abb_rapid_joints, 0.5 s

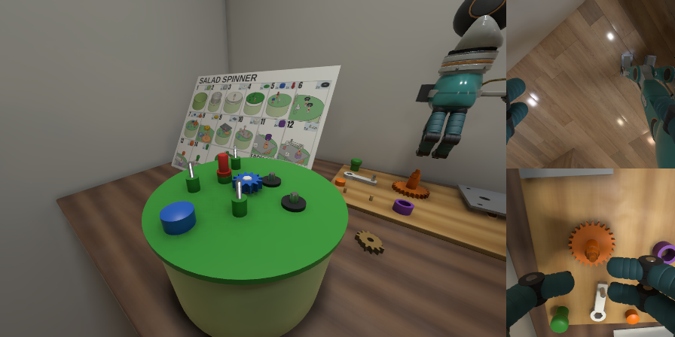R joints 92 93 -94 97 103 -73 -108, 433 -451 99, 0 0 -100, -62 78 1, 25, tips 0 -21 130, 12 20 130, -12 21 131. L joints 90 128 -56 127 -56 101 -63, 233 419 302, 1 0 -100, -1 -100 0, 112, tips 0 65 146, 12 -64 147, -12 -64 147. Torso joints 478. Base. Head -14 24. Camera 198 -22 216, 89 -22 -41, -24 -97 0
T_ROB_R: MoveAbsJ [92.2,92.7,-94.1,97.1,103.4,-73.1,-107.8], vmax, fine, tool0;
T_ROB_R: g_MoveTo 24.9;
T_ROB_R: Set_thumb [0.0,-21.4,130.0];
T_ROB_R: Set_index [11.5,20.4,130.1];
T_ROB_R: Set_middle [-11.5,20.7,130.7];
T_ROB_L: MoveAbsJ [90.2,127.6,-55.5,126.6,-55.8,100.9,-63.3], vmax, fine, tool0;
T_ROB_L: g_MoveTo 112.4;
T_ROB_L: Set_thumb [0.0,65.5,145.8];
T_ROB_L: Set_index [11.5,-63.9,146.9];
T_ROB_L: Set_middle [-11.5,-64.1,146.8];
Set_torso [478.1];
Set_base [0.0,0.0,0.0];
Set_head [-14.0,24.1];

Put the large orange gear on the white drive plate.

T_ROB_R: MoveAbsJ [88.9,90.7,-97.4,96.7,102.0,-65.8,-107.5], vmax, fine, tool0;
T_ROB_R: g_MoveTo 24.8;
T_ROB_R: Set_index [11.5,20.6,130.3];
T_ROB_R: Set_middle [-11.5,20.9,130.1];
T_ROB_L: Set_thumb [0.0,66.4,146.0];
T_ROB_L: Set_index [11.5,-64.3,147.1];
T_ROB_L: Set_middle [-11.5,-64.5,146.9];
